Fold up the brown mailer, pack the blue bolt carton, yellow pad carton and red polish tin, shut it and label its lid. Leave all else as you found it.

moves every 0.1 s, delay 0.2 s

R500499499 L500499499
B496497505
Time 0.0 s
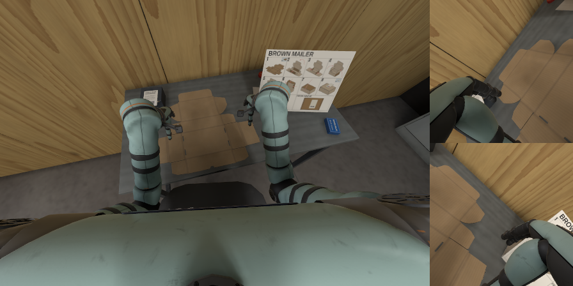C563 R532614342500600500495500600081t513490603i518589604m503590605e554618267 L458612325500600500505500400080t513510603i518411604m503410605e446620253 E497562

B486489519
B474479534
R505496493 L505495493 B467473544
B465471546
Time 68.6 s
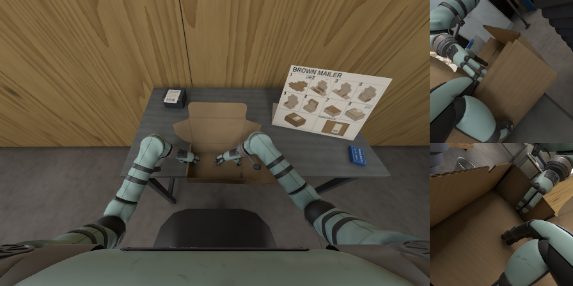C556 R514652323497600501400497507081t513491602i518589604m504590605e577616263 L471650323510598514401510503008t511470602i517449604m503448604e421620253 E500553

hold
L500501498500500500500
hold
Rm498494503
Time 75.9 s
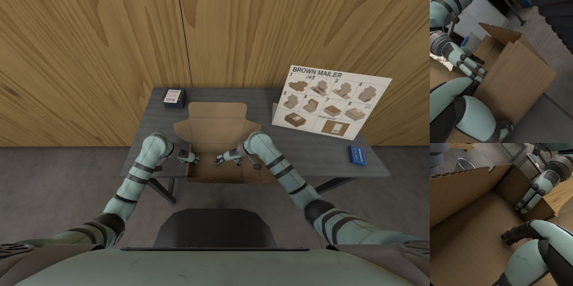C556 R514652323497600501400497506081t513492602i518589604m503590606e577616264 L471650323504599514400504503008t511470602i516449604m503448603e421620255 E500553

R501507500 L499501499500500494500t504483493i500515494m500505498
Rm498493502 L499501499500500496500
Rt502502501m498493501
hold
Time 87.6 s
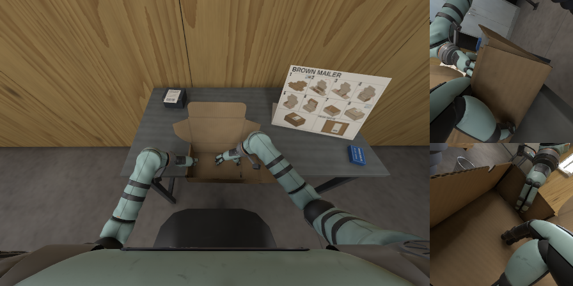C556 R514652324497600501400497507081t513492602i518589604m504590605e577616264 L471650324511591540401511501011t512472603i518449605m503448605e422623242 E500553

R502512499 L499501502491501503500i499506498
R502513499 L499502501490501504500
L499502501489501505500
R502514499 L499503501488501505500
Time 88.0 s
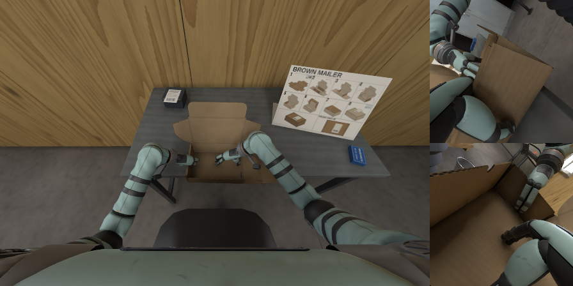C556 R514652323497600501400497507081t514491602i518589604m504589605e577616264 L471650323507595531400507502010t512472603i518449605m503448605e420621248 E500553

R502515499 L499503500488501505500
Rm499490502 L499503500492500503500
hold
R503515499
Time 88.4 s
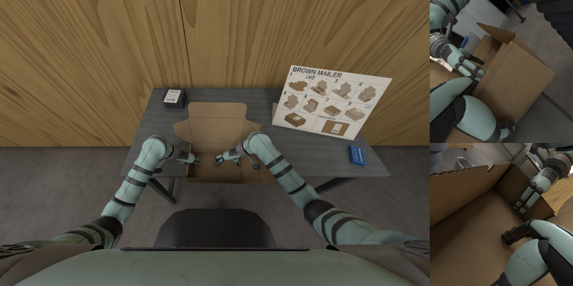C556 R514652323497600501400497507081t514490602i518589604m505589605e577616264 L471651323501599516400500503010t512472603i517449605m503448605e419619256 E500553

Rm499491503
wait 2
Rm499491503 L497502500t501495499i500508498m500502499
Rm498492503 L496501500t502486496i500513496m500505498
L496501500499500499500t503478491i500520492m501509496
L495501501499500498500i499521491
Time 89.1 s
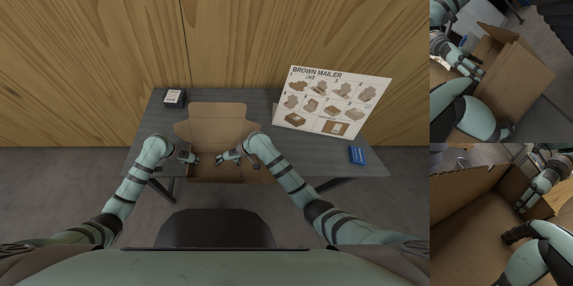C556 R514652323497600501400497507081t514491602i518589604m504589605e577616264 L471651323501599515400500503010t511471603i517448606m503447605e418619256 E500553

L494500500499500498500
Rm498492503 L493500499500501498500i491519491
L492499499500501498500
L492499499499501498500t503480491i490520491
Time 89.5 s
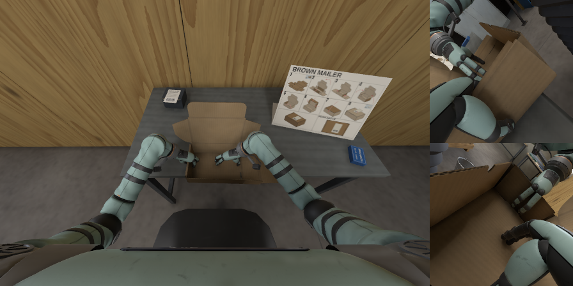C556 R513652323497600501400497506081t514492602i518589604m504590605e576616264 L470650323504599514400504502007t513469603i527450606m504448605e417619255 E500553

L491498500499501497500t503480490i490518492
L491498500500501497500
L492497501500500498500i497522491
Rm497490503 L492497502500500498500
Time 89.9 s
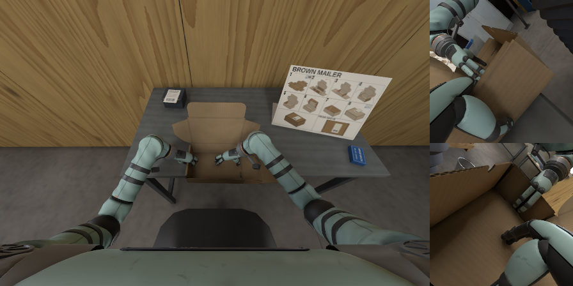C556 R513652323497600501400497506081t513492602i518589604m504590605e576616264 L469650323508599514400508503007t512466602i517446606m504446606e417619254 E500553

hold
L493497502
hold
Rm498489503 Lt504484492
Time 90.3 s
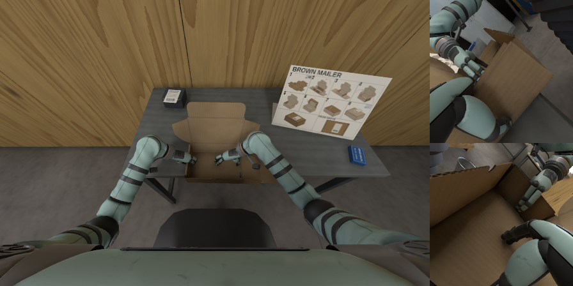C556 R513652323497600501400497506081t513493602i518589604m504591605e576616264 L468650323511599513401510503007t512464601i514445606m504445606e416619254 E500553

hold
hold
Rm498488503
Rm498488502
hold
hold
Rm498487502
hold
hold
hold
hold
hold
Rm498486503
hold
hold
hold
hold
hold
Rm498485503
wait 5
Rm498484502
hold
hold
hold
hold
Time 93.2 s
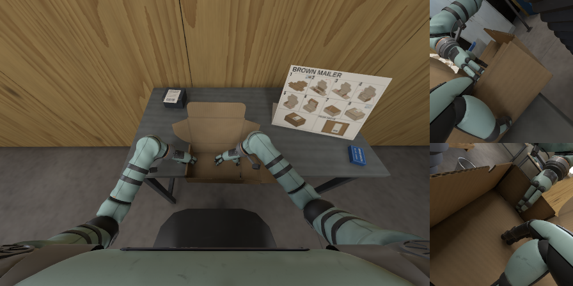C556 R513652323497600501400497506081t513492602i518589604m503590605e576616264 L468650323511599513401510504007t512464601i514445606m504444606e416619254 E500553

hold
hold
hold
hold
hold
Rm498484503
hold
hold
hold
Rm498483502
hold
hold
hold
hold
hold
hold
hold
hold
hold
hold
Rm499483503
hold
hold
hold
hold
hold
hold
hold
Rm499482502
hold
hold
hold
hold
hold
Rm498482502
hold
hold
hold
hold
hold
hold
hold
hold
hold
Rm499482502
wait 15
R505515500 L493497502
R507515500 L492497502
R508514500 L492497502
R509514500 L491496502
R509514499m499481502 L490496502
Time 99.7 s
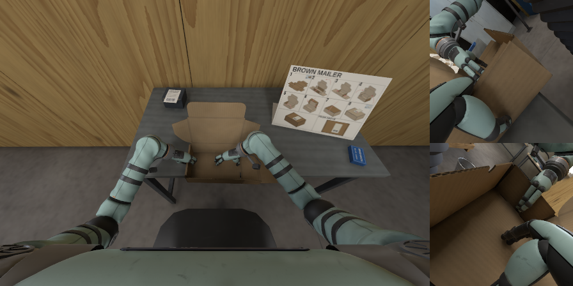C556 R514652323498600501400498506081t514493602i518589604m503591605e577616264 L468650323511598513401511504006t512463601i514444606m504444606e416619254 E500553

R509514499 L490496502i503525490
R508514499 L490496502
R508514499 L490496501t503488494
L490496501
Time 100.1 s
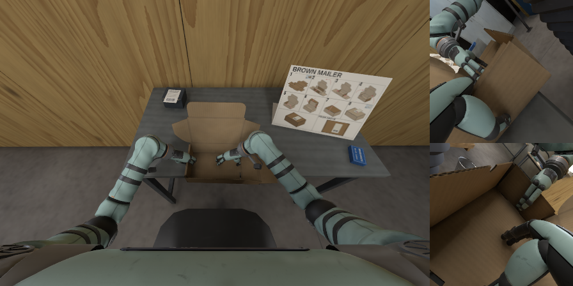C556 R515652323498600501400498507077t514499603i518589604m502589605e578616264 L467650323511599513401510504005t513460600i515442607m504442607e415619254 E500553

Lt502489494
hold
Rm501484501
hold
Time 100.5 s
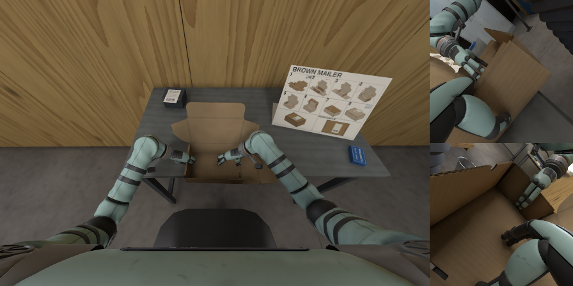C556 R516652323498600501400498507072t515503603i518589604m503587606e578616264 L467650323510599514401510503005t513460600i516442607m504441607e415619253 E500553

Rm501485501
hold
hold
Rm501487502
Rm501488502
hold
Rm501488502
R505514498m501489502
hold
Rm501489501
Rm501489501
Rm501490501
hold
hold
Rm501491502
hold
hold
Rm501491502
hold
Rm501491502
Rm501492502
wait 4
Rm501492501
hold
Rm501493501
hold
hold
hold
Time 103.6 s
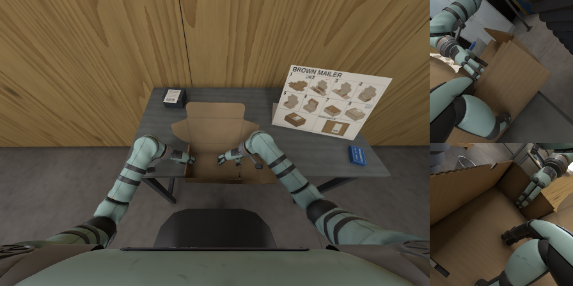C556 R516652323499600501400498508071t516506603i518589604m504590606e578616264 L466650323510598514401510503005t513460600i516442607m504442607e415619253 E500553

hold
hold
hold
hold
hold
Rm502493502
Rm502494502
hold
hold
hold
hold
hold
Rm501494502
hold
hold
Rm501494501
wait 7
R505514498 L492496501
R506514498 L491496502
R507514498 L490496502e498499499
R507514498 L489496501
R508514498m500491502 L490496501
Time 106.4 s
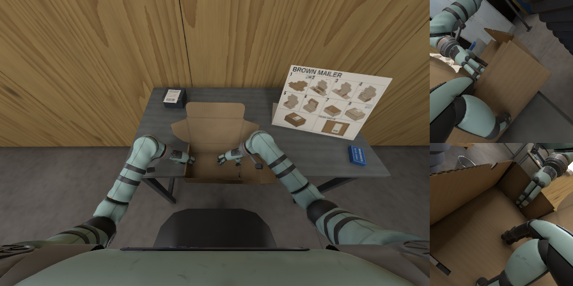C556 R516652323499600501400499507069t516508603i518589604m504592605e579616264 L466650323510598514401510503005t513460600i516442607m504442607e415619253 E500553

R508513498m500490502 L490497501
hold
R506513499t500479500m500489502
Rm499488502
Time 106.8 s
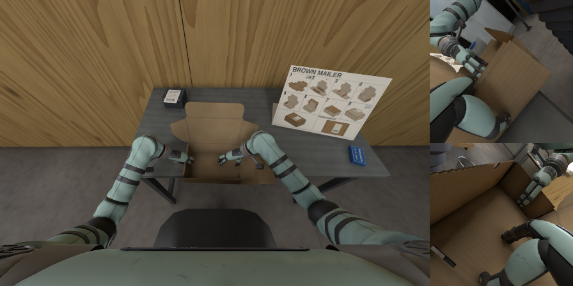C556 R517652323498600500400498507064t516514603i518589604m504592605e579616263 L465650323510599514401510503005t513460600i516442607m504442607e415619253 E500553

hold
Rt500478499m499488502
hold
Rm499488502
Rt501478500
Rm499487502
Rt500478499
hold
Rt500477499
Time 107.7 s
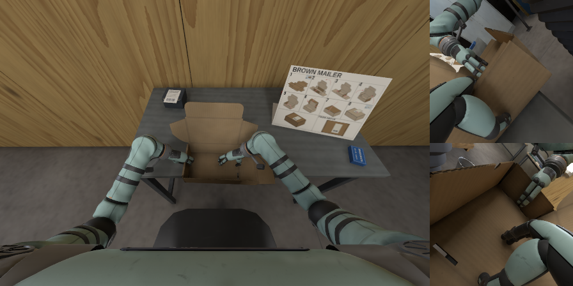C556 R517652323498600501400498507065t516512603i518589604m503590605e580616263 L465650323510599514401510503005t513460600i516442607m504442607e415619253 E500553

Rt501478499
Rt501477499
Rt500477498
hold
Rt500476498
Rt501477498
Rt500478497
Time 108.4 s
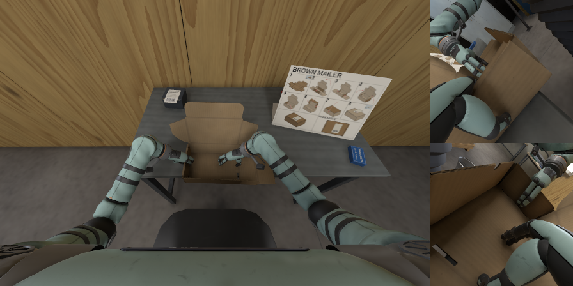C556 R517652323498600501400498507068t516509603i518589604m503590605e580616263 L465650323510599514401510503005t513460600i516442607m504442607e415619253 E500553

Rm500489501
Rt500478497
Rt501484497
Rt501492499 L494496501
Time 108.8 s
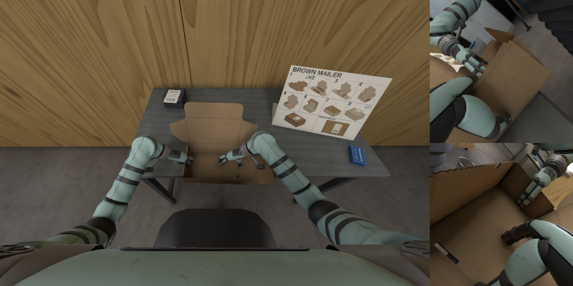C556 R518652323498600501400498507081t515494602i518589604m503591604e580616263 L465650323510599514401510503005t513460600i516443607m504442607e415619253 E500553

Rt501498500m500486503
Rt501502501
Rt501504502m500485504
Rt501507503i500501500m500484504
Rt500508503m500483504
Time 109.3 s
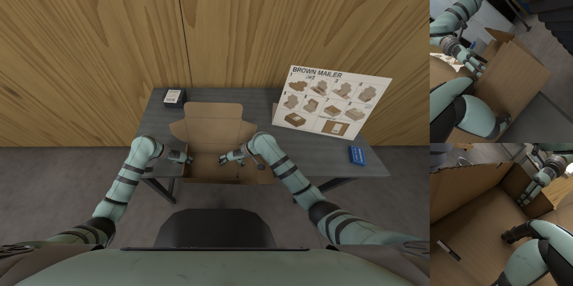C556 R518653323497600501400497507081t515489601i518589604m504593604e580616263 L464650323510599514401510503005t513461600i516443607m504442607e414619253 E500553

Rt500510503m500482503
Rt500511503m500481503
hold
Rt499510502i500501500m500480503
Rm500479503
Rt499509502 L496497501502500499500
Rt499508501m500478502 L496499501506499499500
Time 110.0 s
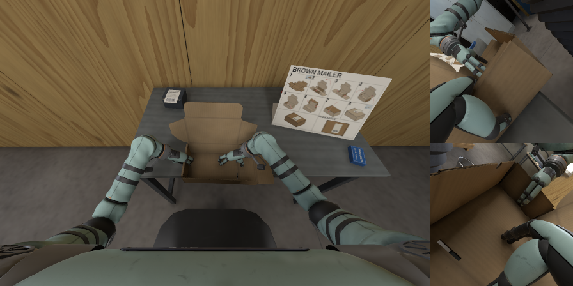C556 R518652323497600501400497507081t515490603i518589604m504593605e580616263 L464650323510599514401510503005t513461600i516443607m504442607e414619253 E500553

Rt498508501m500477502 L496500501508499499500
Rt498507501m500477502 L496500501509499500500
Rm500476502 L497501501510499500500t502487493
Rt498506501 L497503502510499500500
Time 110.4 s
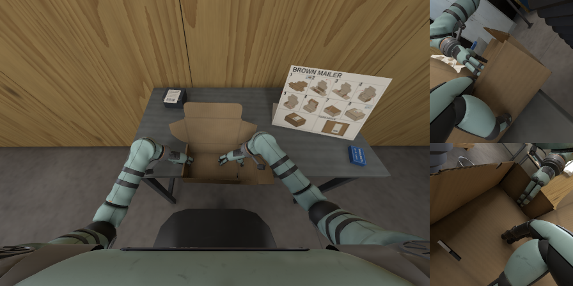C556 R518652323498600501400498507081t515490603i518589604m503592605e580616263 L465650323512597522401511504005t514461600i517444607m504443607e416620249 E500553

Rt498505500 L497505502509499500500
Rm501476502 L497506502509500500500i499523491m499512495
Rt498505500 L498508502509500500500
L499510502509499501500e512506483
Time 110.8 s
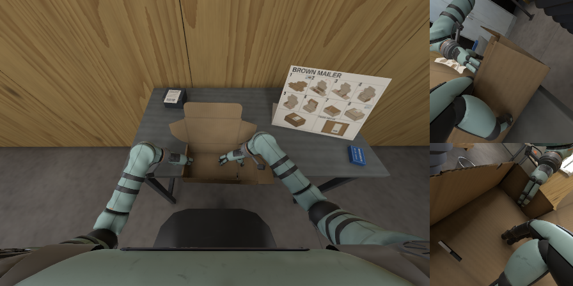C556 R518653323497600501400497507081t514490602i518589604m502591605e580616263 L465650324512594532401511503005t515463601i517445606m504444606e418621245 E500553

L499512502510499501500e514506482
Rt498505501m502476502 L500514502511499501500
Rt498505501 L500515502510499502500
Rm502475501
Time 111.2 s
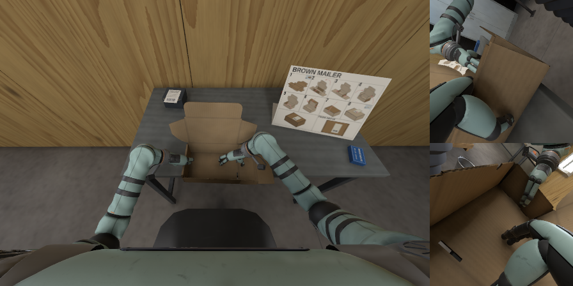C556 R518653324497600501400497507081t514490602i518589604m502591605e580616263 L466650324513592537401513504005t516464601i513447606m503445606e420622243 E500553

hold
Rt497506501
hold
hold
Rm502477502
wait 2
Rt497506501
Rm502478502
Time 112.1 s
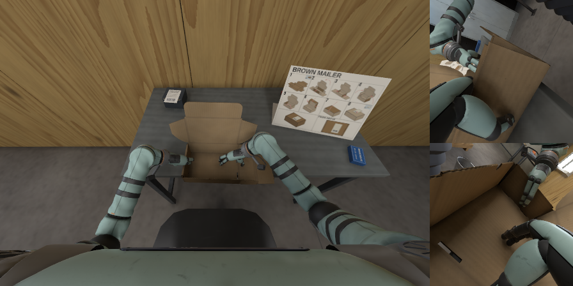C556 R518652324497600501400497508081t514490602i518589604m503589605e580616263 L466650324513592538401513504005t516464601i514447606m503446606e420622243 E500553

hold
Rm503478502
hold
hold
hold
Rt496506501m502478502
hold
Rm502479502
hold
hold
hold
Rt496505500
hold
Rm503480502
hold
hold
Rt495505501
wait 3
Rt495506500
hold
Rm502481501
hold
Rt495505501
hold
Rt495506501 Lt499489495i503518493m501509496
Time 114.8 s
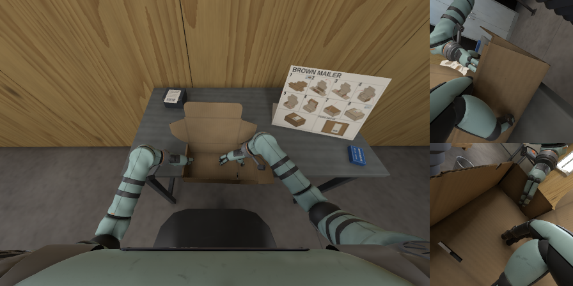C556 R518652324497600501400497508081t513490602i518589604m504589605e580616263 L466650324513592538401513504005t516464601i514447606m503446606e420622243 E500553

Lt498493498i503515495m501507497
Rm502482502 Lt498496499i503513496m501506497
Lt497498499i501512496
Lt497499500i500511497m500505498
Rm502482502 L500516500t497500500i499510497
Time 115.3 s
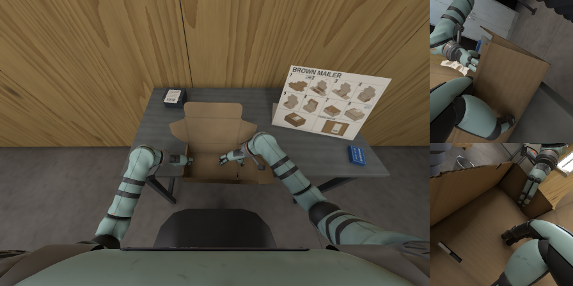C556 R518652324497600501400497508081t513490602i518589604m504589605e580616263 L466650325514591539401513504006t516466602i518447606m504446606e421622243 E500553

Lt498500500i499509497m499504498
Rm502483502 Lt499500500
Rt494505500 Lt499500500
Lt499501500i500508498
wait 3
Rm502483503
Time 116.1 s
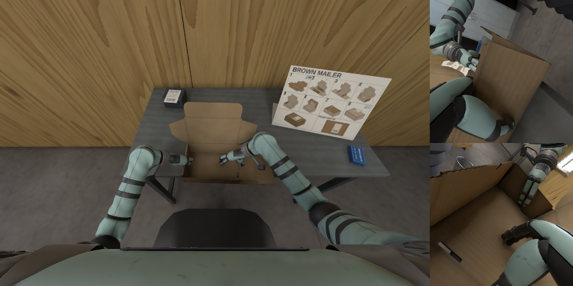C556 R518652323497600501400497508081t513490602i518589604m504589605e580616263 L466650325514591539401514504009t513468603i518447606m503446605e421622242 E500553

Rm502484503
hold
hold
hold
hold
hold
Rm502484502
hold
hold
hold
hold
Rm502485502
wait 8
Rm501486502
hold
hold
Rt494505500
Rm502486502
hold
hold
R502506501
R500500500e497500501
R493495500
R486493500t502497502m501490501
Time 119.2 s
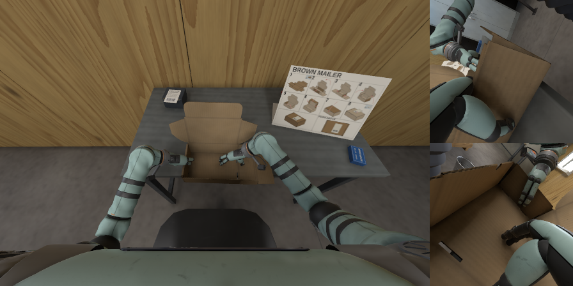C556 R518652323497600501400497508081t508494602i518589604m504586606e580616262 L466649324514591539401514504009t513468603i518447606m503446605e420622242 E500553

R475494500t505495501m500502499
R467497500m499511499
R470501501m498512498 L500515500
R478503501 L500514500
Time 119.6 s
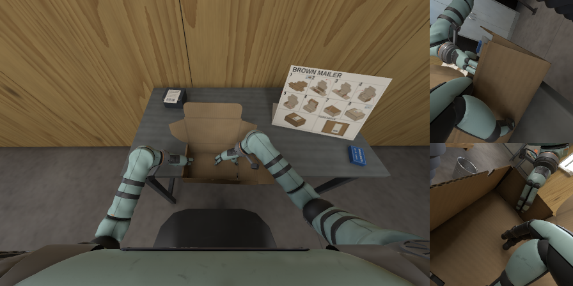C556 R508650322499600500400499507081t511490603i518589604m505581607e574616266 L466650324514591539401514504009t513468603i518447606m503446605e420622241 E500553

R488505500 L500512499505499504500
R496507500 L501509499
R500508500 L501507500504499503500
R501509500e496503495 L502505499503500503500
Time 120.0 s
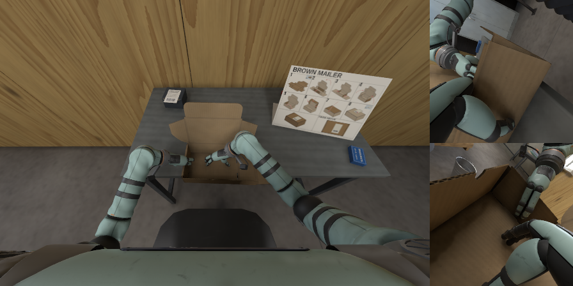C556 R502652322499600500400499507081t512490603i518589604m504589605e570617267 L466649324514591539401513504009t513468603i518447606m503446605e420622241 E500553

R502511500m500502501 L502503499502500504500
R501513500t501500501m499502502 L502502500500499504500m500502499
R501513500 L501503500495499505500t501497499m500501500
Rt501501501 L500503501490500507500i500504499m500502500
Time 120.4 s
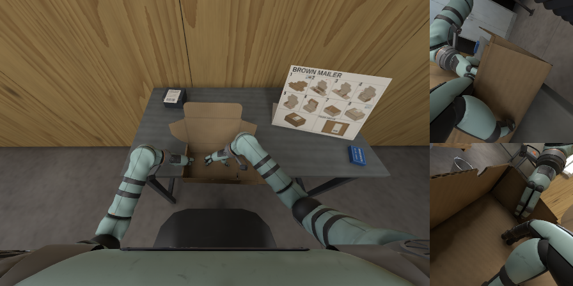C556 R501653323496600501400496507081t512488602i518589604m504588604e569617266 L466649324511592537401510504008t513470603i518450606m503448604e420622243 E500553

R502514500m499503502 L500504502488500507500
Rt502502500 L501504501488500507500m500501500
Rm499504502 L501504501488501507500e500496520
Rt502503501 L500504502488501506500
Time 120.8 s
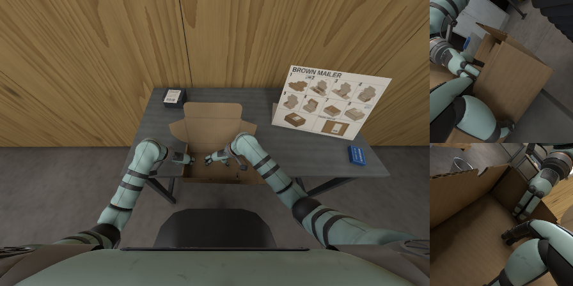C556 R501653323496600501400496507081t512488603i518589604m504588604e569617266 L467651323501598522400501503008t512470603i518450606m503449605e418620252 E500553

Rt502504501m499504502 L500503501492500504500
R501514500t502505502
Rt502505502m498505502
hold
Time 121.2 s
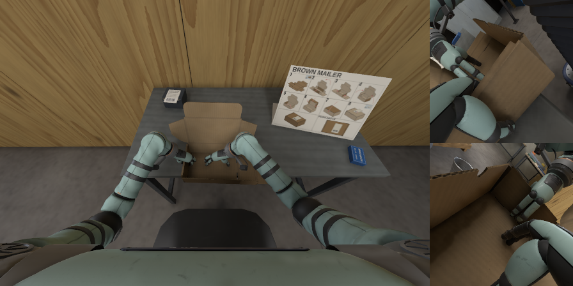C556 R501652323496600501400496507081t512488602i518589604m504589605e569617266 L467651323495599511400495504008t512471603i518450606m503449605e418619257 E500553

Rt502505502
hold
R501515500t503505501m498505501 L498502501t503489497i500507498m501502499
R502515500 L497502501t504481492i499512495m501505498
R503516500m498506501 L496502501500500499500t504476489i499517493m501507497
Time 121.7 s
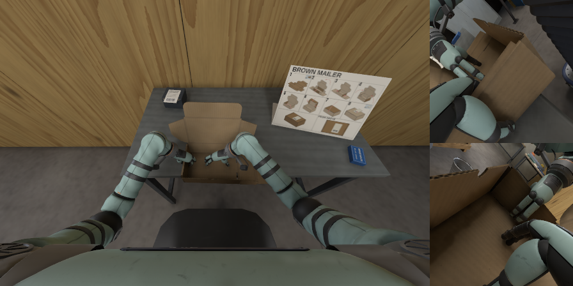C556 R501652323496600501400496507081t512489603i518589604m504589606e569617266 L466651323495599511400495504008t512471603i518450606m503449605e418619257 E500553

R503516500t503505502 L494501501500500498500i499518492
R504516500 L493500501500500497500m500509497
R504516500 L494500501499500497500i498519491m500509496
R505516500m497503500 L493499501499500497500i498520491
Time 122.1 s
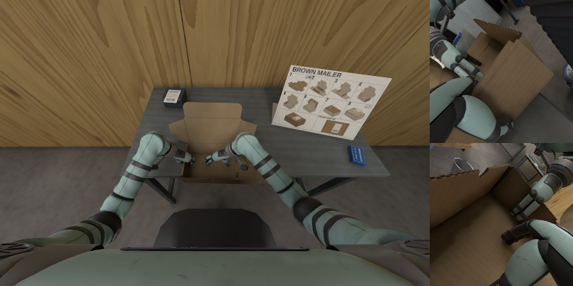C556 R502652323496600501400496507081t512491604i518589604m504591606e569617266 L465651323497599511400497504004t513466602i519450606m504449605e417619257 E500553

R505517500t503500500m497501500 L491498500500500497500t504481491m500510495
R506517500 L490498500500500497500
R507517500t503497499m497499500 L489498502500500497500t503483492i501522491m500511496
R507517500t503495498m497497500 L488497502500500497500
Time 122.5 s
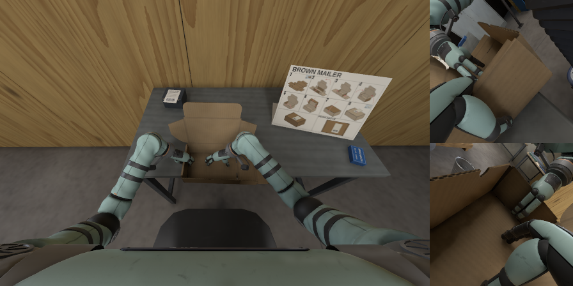C556 R503652323498600501400498507081t513494605i518589604m504594605e569617267 L465651323502599510400502504003t512464602i515448606m504447605e416619256 E500553

R508517500t503493498m497495501 L487497503501500496500
Rt503492497m497493501 L487498503t503485492m501513494
Rt504490497m498491502 Li503526489
Rt506489497m499489502
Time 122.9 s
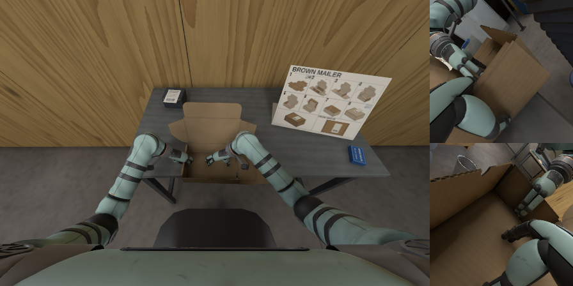C556 R504652323501600501400500507081t512497605i518590604m503597604e570616267 L464651323506599510400506504003t513460600i514444607m503443607e415618255 E500553

Rt504489497m499488502
Rt503488497m500487502
Rt505487496m500486502 L491498501500500499500
Rt503487496m501485503
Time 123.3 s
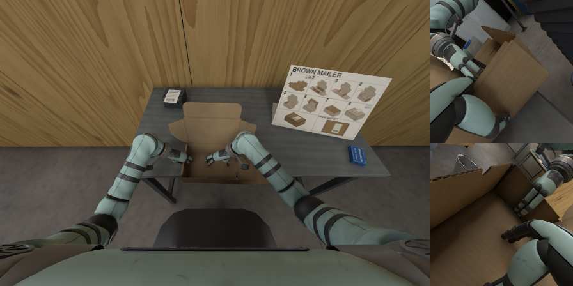C556 R504652323500600501400500507081t512497604i518590604m502595604e570617267 L463651323506599510400506504003t513459600i516443607m503443607e415618255 E500553

Rm501482504
Rt501495498i500497501m501480505
Rt500496498m501479505 L493498501504499499500
R505513499t502497498m501478504 L494499501508499498500
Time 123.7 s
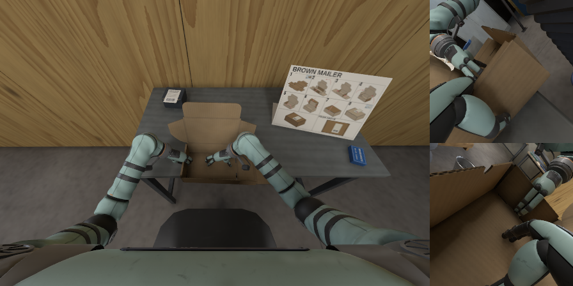C556 R504653323498600501400498507081t513488602i518591604m502597603e570617266 L463651323507599510400506504003t513459600i516444607m503443607e415618255 E500553

Rt502499500m501476504 L495499501511499498500
R504513499t503501501i499498501m501475504 L496500501513499498500t502487493e509507479
R504513499t502504502m501474504 L497501501513499498500e511507479
R504513499t504506502m501473503 L498502500513499499500t501486492i500525490
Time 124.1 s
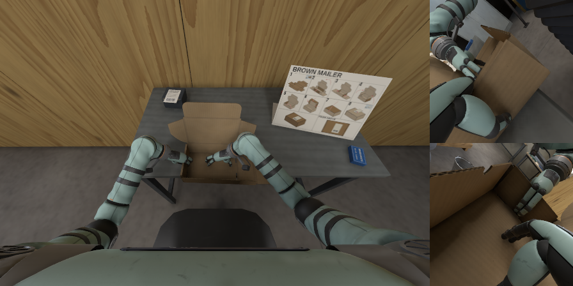C556 R504653323497600501400497507081t513486601i518589604m502596604e570617265 L464650323508597521400507504003t514460601i517445607m504444607e418620249 E500553

R503513499t505508502m502473503 L498504500512500499500
R502512499t503510503i500499500m502472503 L499506501510500499500
R502512499t503511503m502471503 L499508500510499500500
R502512499t503513503m502470502 L500509500511499500500
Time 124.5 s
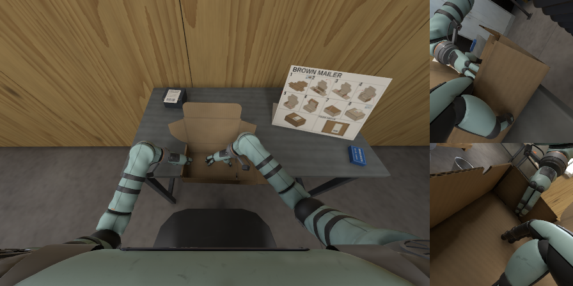C556 R503653323497600501400497507081t514486601i518588605m502595604e570617266 L464650324511594532401510504003t516463602i516447606m504446607e420622245 E500553

R502511499t503515504m502470502 L501511500511499501500
R501511499t503516504i500501500m502470501 L501512500512499501500
Rt503516504i500502500m502471501 L501513500e506503482
L501513500
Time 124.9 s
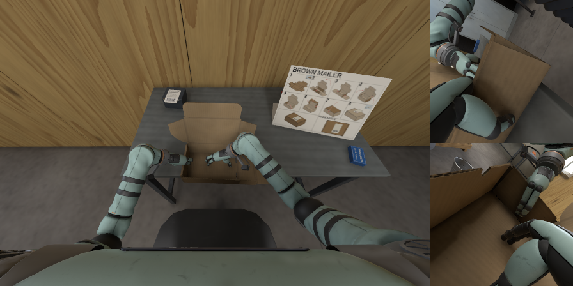C556 R503653323496600501400496507081t514487602i518588604m503591605e570617266 L465650324513592536401512503003t517464602i515449606m504447606e422622242 E500553

Rt502516504
Rt502515503
hold
Rt501514503m502475501
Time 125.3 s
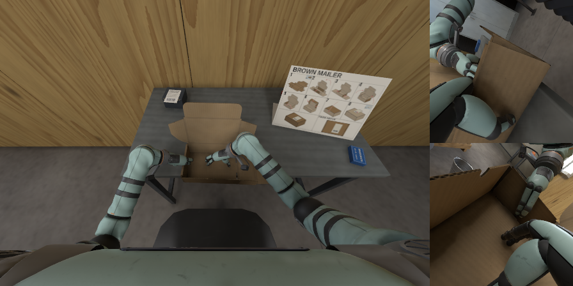C556 R503652323496600501400496507081t515489603i518588605m503588605e570617266 L465650324513592537401513503003t517465602i515449606m504448606e420622243 E500553

Rt501513502
Rt501511502
Rt501509501m503476501 Lt499484492i501519492m500509495
Rt501507500m502477501 Lt498489495i501516494m500508496
Rt500505500 Lt497492497i502513495m500506497
Rt501503499m502478501 Lt497494498i503512496
Rt502503500m502479501 Lt497496499i502510497m500505498
Rt501504501 Lt497497499m500504498
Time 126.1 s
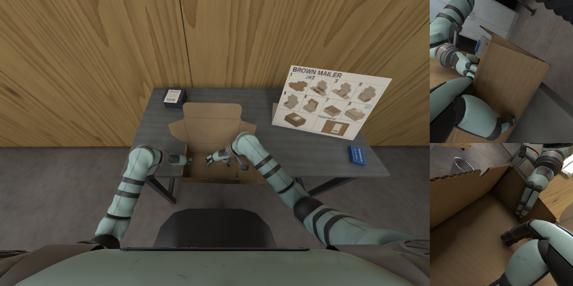C556 R503652323497600501400497508081t515491603i518588605m504587605e570617266 L465650324513592538401513503004t517466602i516449606m504448606e420622242 E500553

Rm502480502 Lt497498499i500509497
Rt501505501m502481502 Li499508497
Rm502482502 Lt498498499
Rt500505501m502483502 Lt499498500m499503499
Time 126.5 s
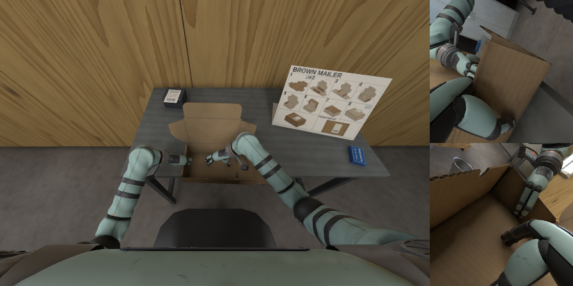C556 R503652323496600501400496508081t515489602i518588605m504586605e570617266 L465650324514591539401513504006t515467603i518449606m504448606e421622242 E500553

Lt499498500
Rm501483502 L499512500507500502500i500507498
Rm501484502
Lt499498499
Rm501485502 Li499506498
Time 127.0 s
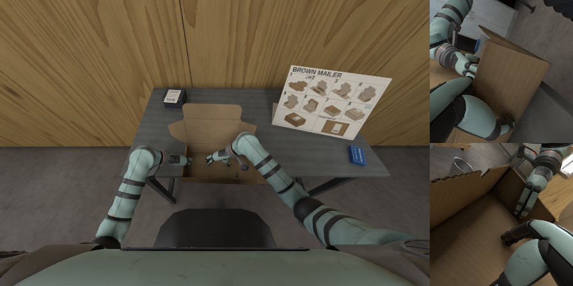C556 R503652323496600501400496508081t515490602i518588605m504587606e570617266 L465650324512591540401512503006t514468603i518450606m503448605e421622242 E500553

Rt500504500
Rm502486502
Rt499504500
Rt499504501m502487502
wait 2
Rm502488502
hold
Rm502489502
hold
Rt499504500m502490502
hold
Rt498504500m501490502
Rm501490502
Rm501491502
